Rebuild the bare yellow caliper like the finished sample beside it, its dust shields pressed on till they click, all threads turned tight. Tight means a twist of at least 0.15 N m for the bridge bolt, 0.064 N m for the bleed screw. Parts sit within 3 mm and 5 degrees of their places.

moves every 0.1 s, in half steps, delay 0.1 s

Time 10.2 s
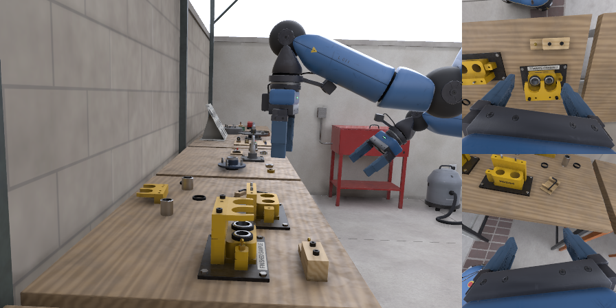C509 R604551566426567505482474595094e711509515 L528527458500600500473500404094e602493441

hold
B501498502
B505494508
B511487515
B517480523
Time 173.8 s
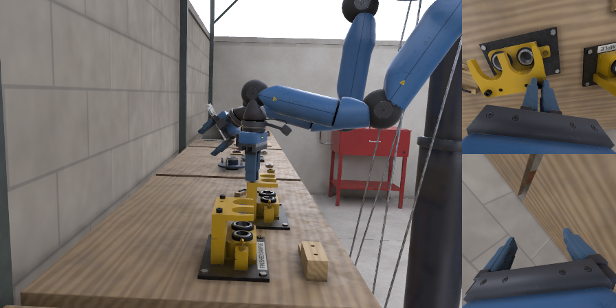C509 R479543619429566524550571451094e598513590 L516555518500600500450500413011e593503497

L504500499500610498500
L504500499498610500500
L504500499498610500500
L502500499499610498500
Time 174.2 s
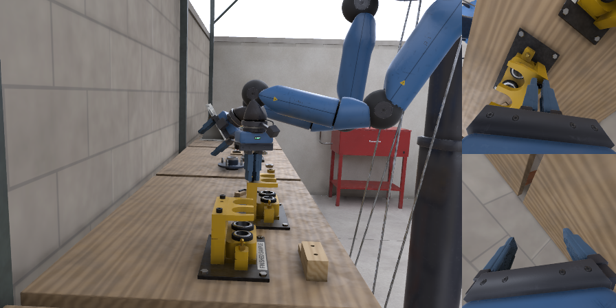C509 R478543619429566524550571451094e598513590 L516555518499600500403499477011e593503497

L502500499501608498500
L502500499500608500500
L502500499500608500500
L502500499500608500500
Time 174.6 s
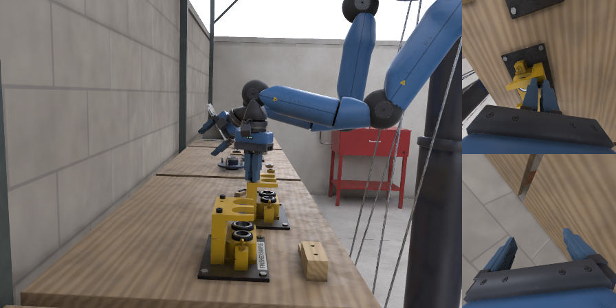C509 R479543619429566524550571451094e598513590 L517555518500600500418500557011e593503497

L501500498500608500500
L501500498500608500500
L501500498500598500510
L500500500500558500509
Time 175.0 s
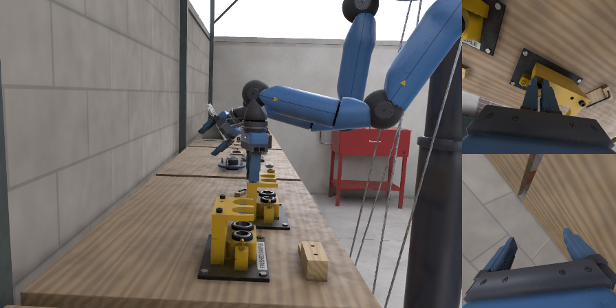C509 R479543619429566524550571451094e598513590 L517555518500600500485500599011e594503497

L500500500500506500500
L500500500500452500500
L500500500500412500500
L500498500500396500500
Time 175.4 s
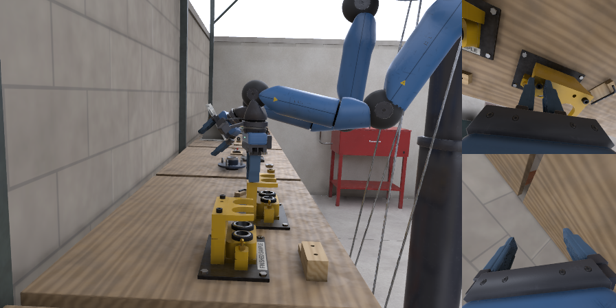C509 R479543619429566524550571451094e598513590 L517555518500600500476500597020e593503497

L500498500500394500500
L500498500500394500500
L500500500500394500500
L502500501500394500500
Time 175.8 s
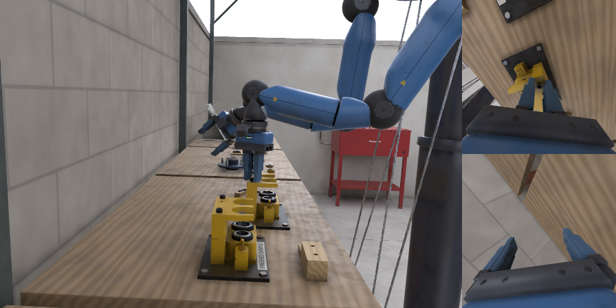C509 R479543619429566524550571451094e598513590 L517555518500600500413500549020e593503497

L502500501500394500500
L500500500500394500500
L500500500500394500500
L500498500500394500500
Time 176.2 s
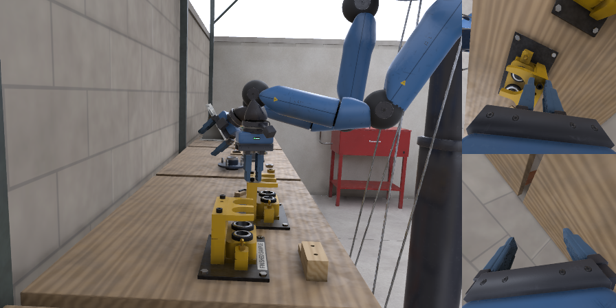C509 R479543619429566524550571451094e598513590 L517555518500600500404500471020e594503497

L500498500500394500500
L500500500500394500500
L500500500500394500500
L500500500500394500500
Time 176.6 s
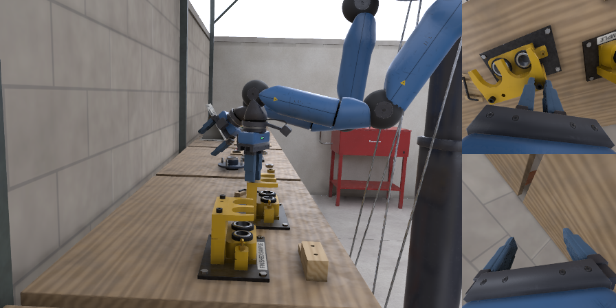C509 R479543619429566524550571451094e598513590 L517555518500600500455500411020e593503497

L502498501500394500500
L502498501500394500500
L500500500500394500500
L500500500500394500500
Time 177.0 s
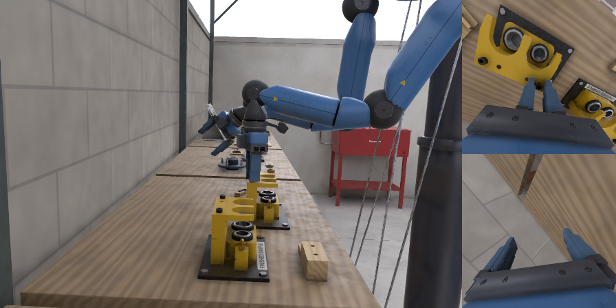C509 R479543619429566524550571451094e598513590 L517555518500600500534500406020e593503497

L500500500500394500500
L500500500500394500500
L500500500499394502500
L501498498499394502500
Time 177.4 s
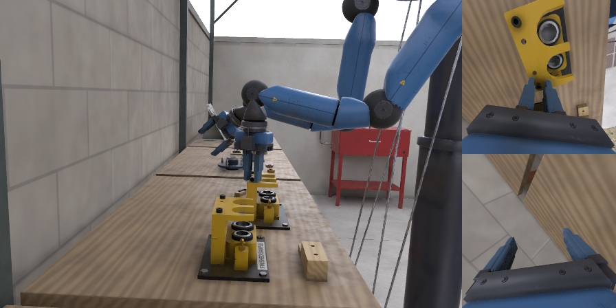C509 R479543619429566524550571451094e598513590 L517555518500600500592499460020e593503497

L501498498500394500500
L500500500500394500500
L500500500500394500500
L502500501500394500500
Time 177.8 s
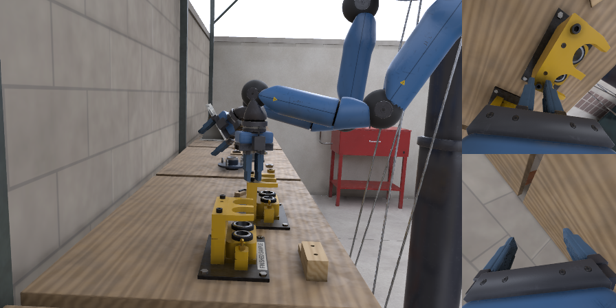C509 R479543619429566524550571451094e598513590 L517555518500600499592500539020e593503497

L500500500499400502480
L500500500499434502500
L502498501500470500500
hold
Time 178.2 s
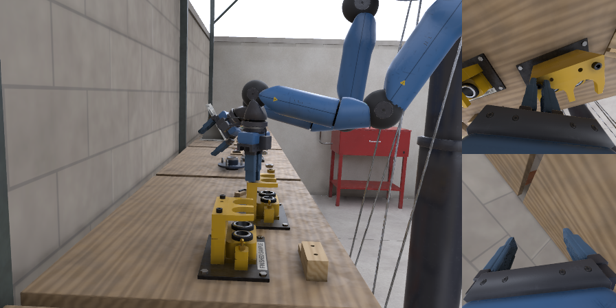C509 R479543619429566524550571451094e598513590 L517555518500600499554501584013e593503497

hold
hold
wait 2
L502498501500546500500
L502498501500592500500
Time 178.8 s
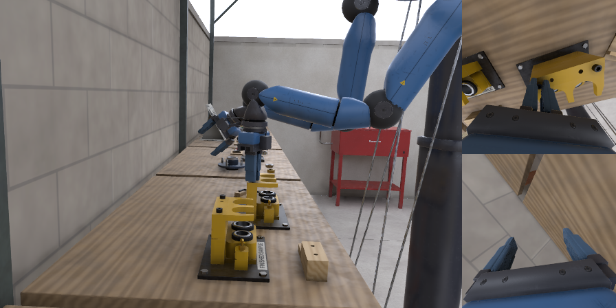C509 R478543619429566524550571451094e598513590 L517555518500600499552501585012e593503497

L502498501501606498500
L502498501501608498500
L502498501500608500500
L502498501500608500500
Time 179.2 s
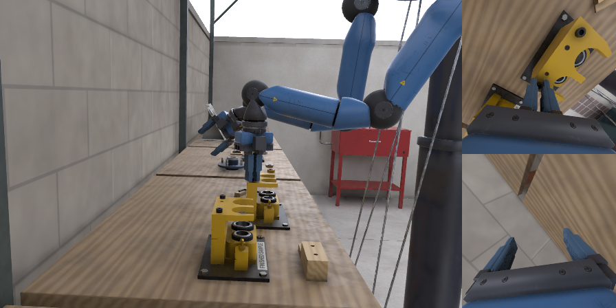C509 R478543619429566524550571451094e598513590 L516555518500600499596500526012e593503497

L502498501501608498500
L502498501501608498500
L504498501500606500500
L504498501500608500500
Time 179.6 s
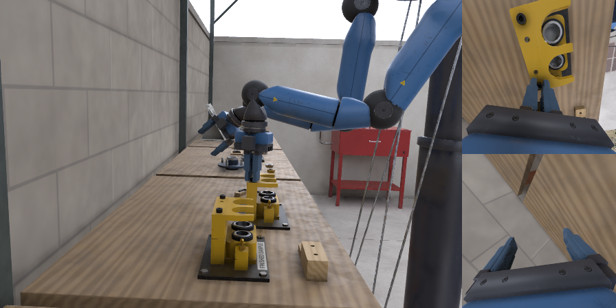C509 R478543619429566524550571451094e598513590 L516555518500600500585500447012e593503497

L504498501499608498500
L504498501499608498500
L504498501501608498500
L504498501500608500500
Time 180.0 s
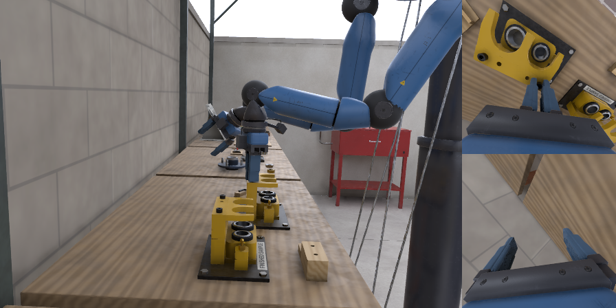C509 R478543619429566524550571451094e598513590 L516555518500600500519500402012e593503497

L504498501500608500500
L504498501499608498500
L504498499498608499500
L504498499500608500500
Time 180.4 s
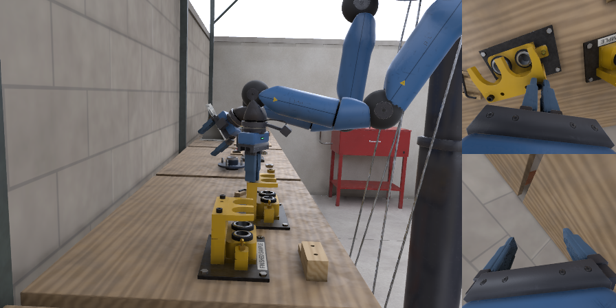C509 R478543619429566524550571451094e598513590 L516555518500600500441500419012e593503497

L504498499500606500500
L502498499498606499500
L502498499498608499500
L502498499500608500500
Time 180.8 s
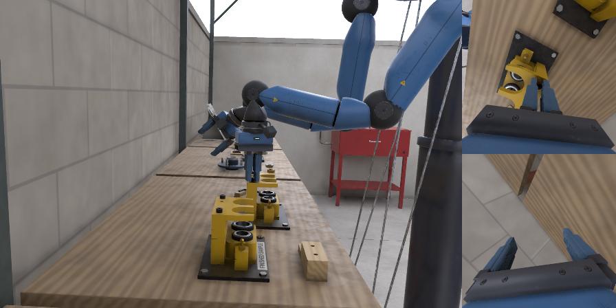C509 R478543619429566524550571451094e598513590 L516555518500600500401500488012e594503497

L502498499501608498500
L502498499498608499500
L502498499500608500500
L502498501500608500500
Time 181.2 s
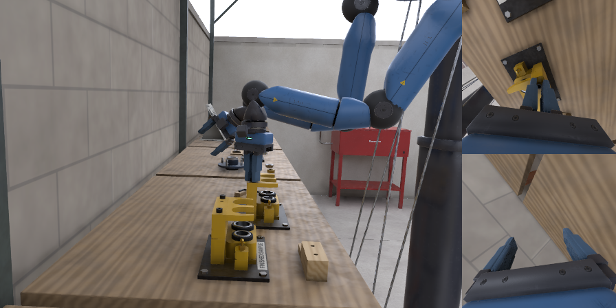C509 R478543619429566524550571451094e598513590 L517555518500600500424500565012e594503497

L502498501500608500500
L502498501500600500510
L502498501500558500508
L502498501500506500500
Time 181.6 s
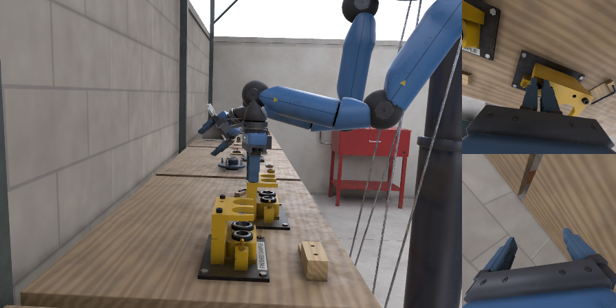C509 R478543619429566524550571451094e598513590 L517555518500600500494500600012e594503497

L502498501500452500500
L500500500500412500500
L500500500500396500500
L500500500500394500500
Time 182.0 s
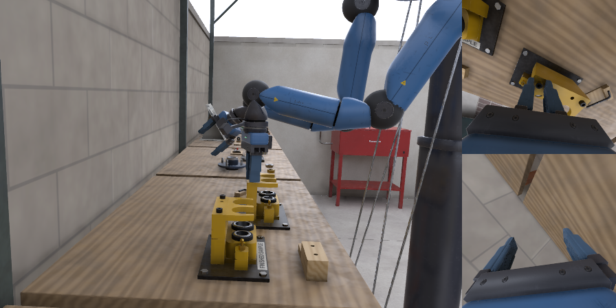C509 R479543619429566524550571451094e598513590 L517555518500600500466500594022e594503497

L500500500500394500500
L501500498500394500500
L500498500500394500500
L500498500500394500500
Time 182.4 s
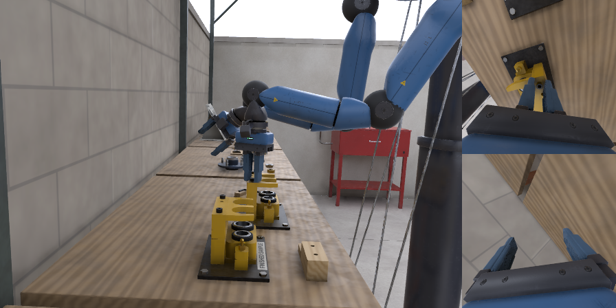C509 R479543619429566524550571451094e598513590 L517555518500600500409500540020e594503497

L500500500500394500500
L500500500500394500500
L500500500500394500500
L500498500500394500500
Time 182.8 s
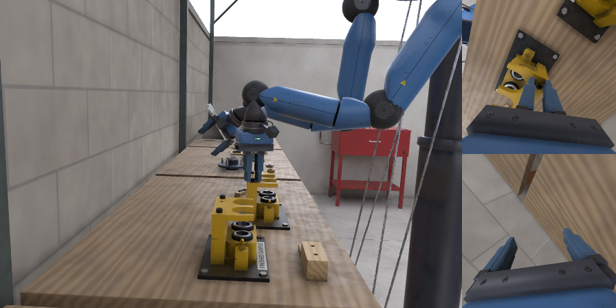C509 R479543619429566524550571451094e598513590 L517555518500600500408500461020e594503497

L500498500500394500500
L500500500500394500500
L502500501500394500500
L502500501500394500500
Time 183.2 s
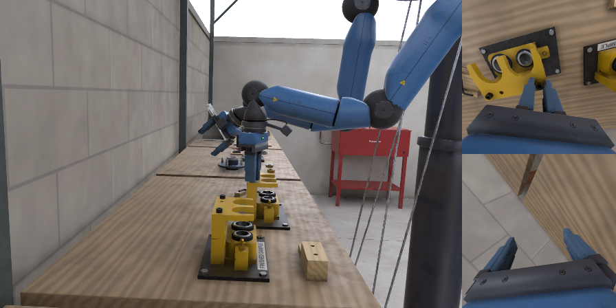C509 R479543619429566524550571451094e598513590 L517555518500600500464500407020e593503497

L500500500500394500500
L501498498500392500500
L501498498499394502500
L500500500499394502500
